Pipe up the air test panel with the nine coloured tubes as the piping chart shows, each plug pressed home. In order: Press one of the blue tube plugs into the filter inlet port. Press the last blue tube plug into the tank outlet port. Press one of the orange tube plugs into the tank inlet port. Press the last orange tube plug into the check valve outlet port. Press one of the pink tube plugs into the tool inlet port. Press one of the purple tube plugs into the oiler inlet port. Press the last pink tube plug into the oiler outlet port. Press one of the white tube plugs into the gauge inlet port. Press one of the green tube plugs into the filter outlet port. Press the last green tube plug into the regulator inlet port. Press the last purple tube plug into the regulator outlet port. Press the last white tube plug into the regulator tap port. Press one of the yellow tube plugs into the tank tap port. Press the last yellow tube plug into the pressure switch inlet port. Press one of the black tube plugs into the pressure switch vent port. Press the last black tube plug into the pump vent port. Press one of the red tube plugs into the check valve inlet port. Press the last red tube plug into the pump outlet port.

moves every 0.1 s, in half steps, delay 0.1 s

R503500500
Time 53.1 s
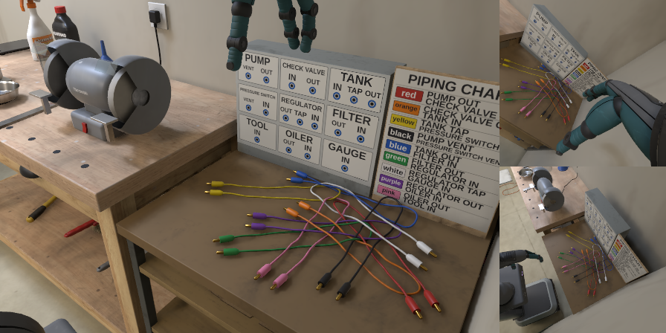C530 R502525350501600500568500573081t513490603i518589604m503590605e430518291

R503494500
R503480500e500482500
R501462502e500464500
R501446502e500448500
R501444502e500444500
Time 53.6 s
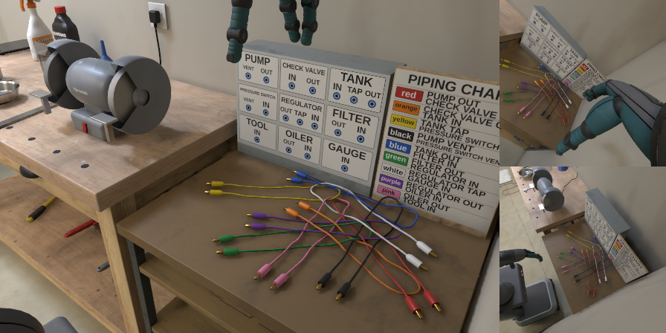C530 R502521350501600500568499573081t513490603i518589604m503590605e431513291

R503450500e499446498
R503466500e496458498
hold
hold
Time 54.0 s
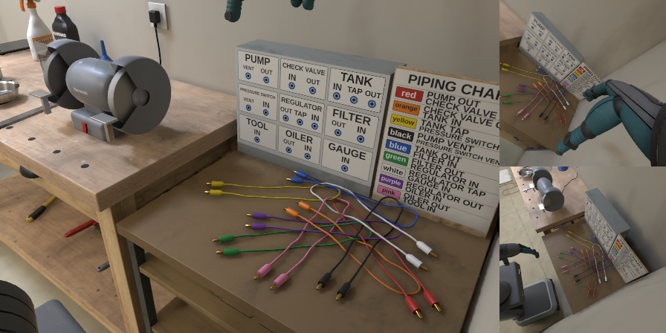C530 R502513350501600500568500573081t513490603i518589604m503590605e430506291

hold
hold
B502502501
B510509504
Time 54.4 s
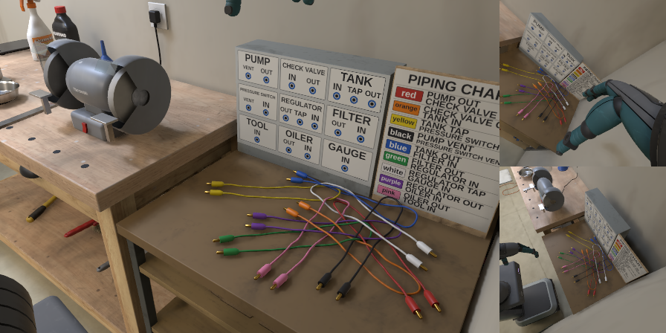C530 R501512350501600500568499574081t513490603i518589604m503590605e430506291

B520519509
B530529513
B538537516
B543542519
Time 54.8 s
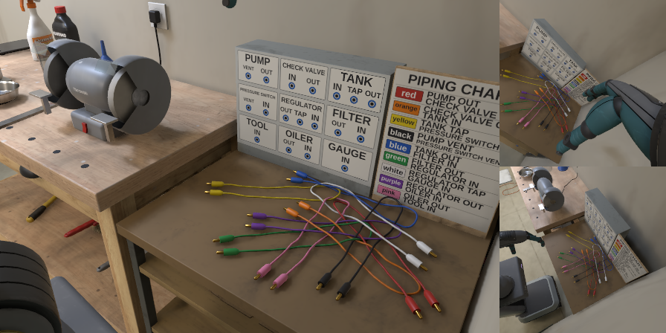C530 R499512367500600500565499576081t513490603i518589604m503590605e430506307

B545544520
B545544520
B542541518
B536535516
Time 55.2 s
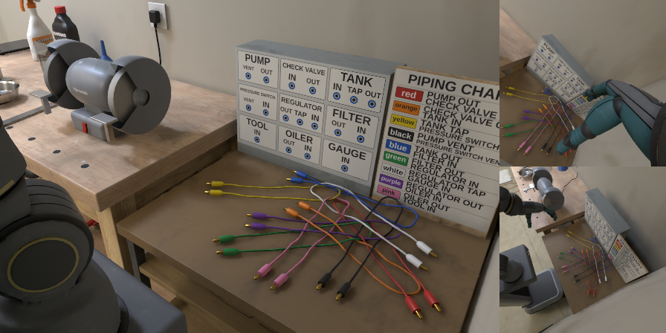C530 R493513397501600500561500579081t513490603i518589604m503590605e428506332

B527526512
B517516508
hold
hold
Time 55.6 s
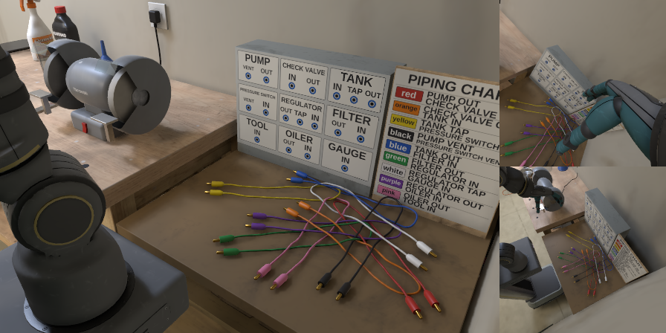C530 R490513410501600500559500581081t513490603i518589604m503590605e426506343

R501498494
hold
hold
hold
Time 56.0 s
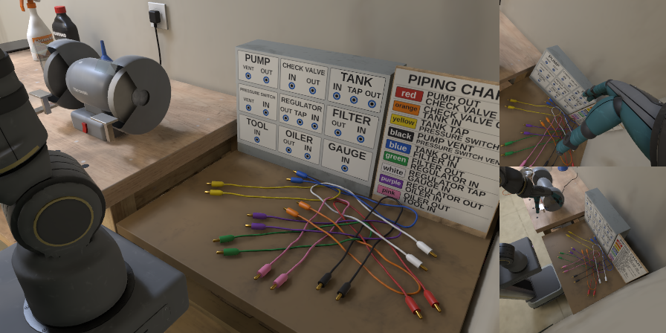C530 R490512409501600500559500581081t513490603i518589604m503590605e426506342

hold
Rm500498500
Ri498500500m500483498
Ri496500500m500460486
Ri495500500m501452466
Rm502465461
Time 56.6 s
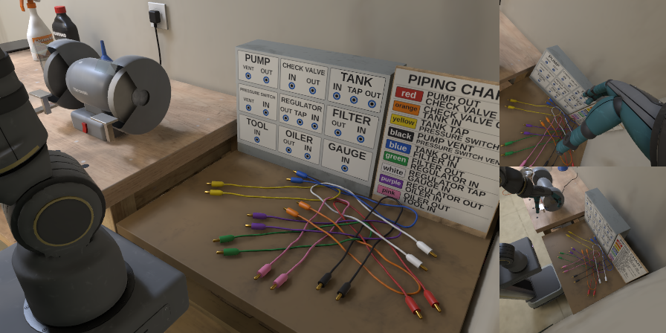C530 R490512409501600500559500581073t513490603i515589604m503562599e426506342

Rm502485470
hold
hold
R510514508500502500500t500501500i500499500
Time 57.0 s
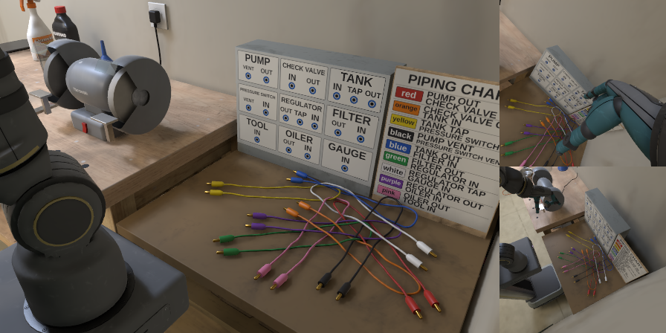C530 R490512409501600500559500581060t513490603i513587604m505537563e426506342

R518530517500504500500t500506501i500493501
R534558535500508500500t500512501i500488501
R547580548500512500500t500515501i500490500
R561600563501516502500t500513500
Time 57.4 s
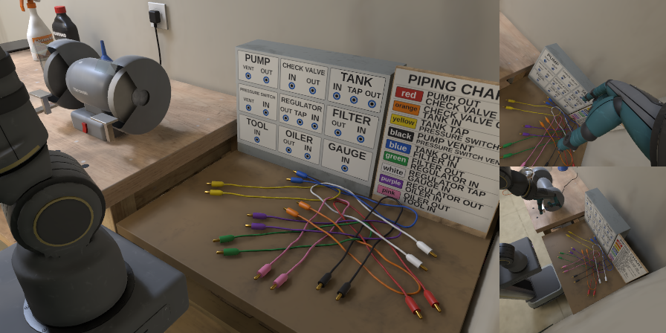C530 R494518412501600500561500579047t513497604i513577607m505537563e428505344

R570612569501516502500t500512500i500494499
R576618575505516504500t500513500i500491500
R579620576506516506500t500512500i500490500
R578620574510516508500t500505500
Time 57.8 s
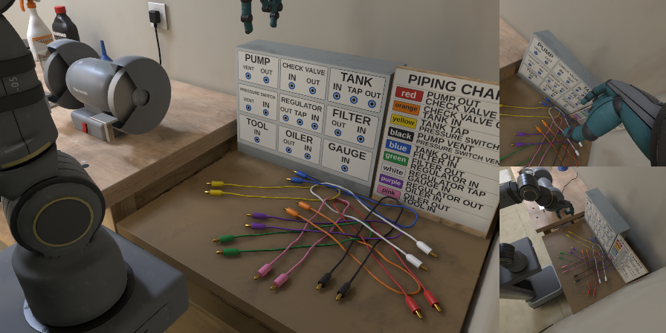C530 R505537424498600501568500573027t513513605i513568606m505537563e436505351

R577624572514516510500t501508499i501491499m500500499
R572628568519516514500t500499500i500497500m500499500
R565632565523516518500t500502499i500495499
R553638554531516523500t501515496i502483495m500500498
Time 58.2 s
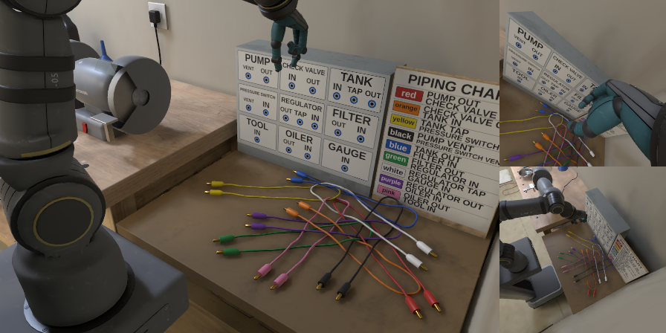C530 R517558437491599509575501567017t513519604i513560605m506537562e449507360

R538644542537514529500t500501500i499500500m499500500
R519652523545514533500t500505499i500496499m500500499
R504658507550514534500t499493502i499509502m500500501
R492654491551514536500e621552437
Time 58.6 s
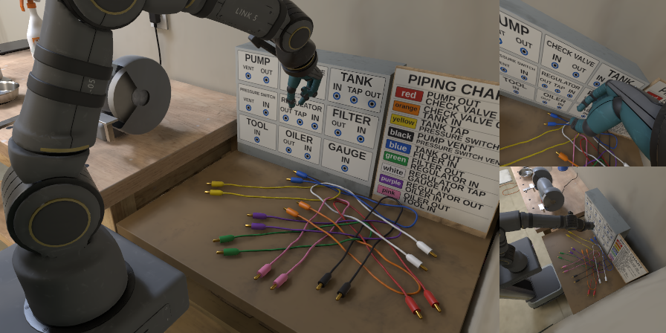C530 R522583445476592530579501561009t513524603i513554604m505536562e462512363

R484638482549514533500e644580395
R483602480540510526500e634596375
R485564484532508517500e604598380
R491530489521504510500e561572417
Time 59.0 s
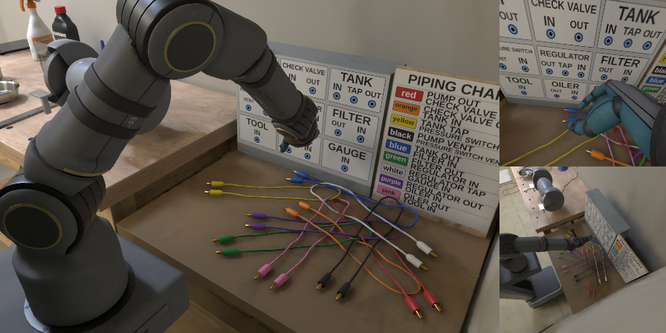C530 R519605443463576554583501556016t513520604i513559605m505537562e484526346

Re527540457
hold
hold
hold
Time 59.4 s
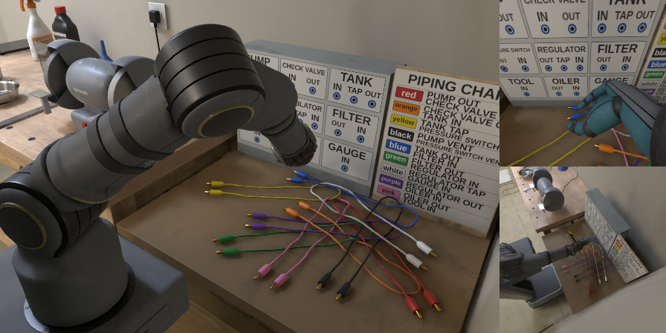C530 R518607442461570560584500554016t513519604i513559605m505537562e487531341

R512508504501496497500
R526518512502490496500
R550534523504478495500
R569546530506466494500
